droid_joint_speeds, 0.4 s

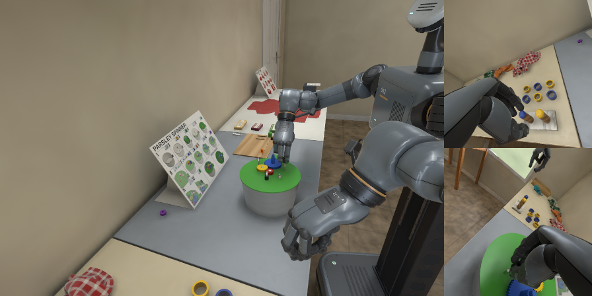R joints 48 41 -46 124 66 -75 7, 465 39 191, -1 -1 -100, 31 95 -1, 5, tips 17 37 123, 24 58 124, 6 57 125, -14 42 56. L joints 97 125 -101 100 -80 52 -173, 475 519 289, -1 -1 -100, -97 -25 1, 23, tips 16 -27 124, 25 -67 125, 6 -67 125, -13 -40 66. Torso joints 693. Base. Camera 564 835 662, 15 -87 -47, -99 -13 -7

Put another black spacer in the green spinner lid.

[-0.04, 0.00, -0.04, -0.01, -0.05, 0.04, -0.02, 1.00, 0.000, 0.000, 0.000, 0.000, 0.000, 0.000, 0.000, 0.000, 0.000, 0.000, 0.000, 0.000, 0.00, 0.00, 0.00, 0.00, 0.00, 0.00, 0.00, 0.76, 0.000, 0.000, 0.000, 0.000, 0.000, 0.000, 0.000, 0.000, 0.000, 0.000, 0.000, 0.000, 0.000, 0.000, 0.000, 0.000]
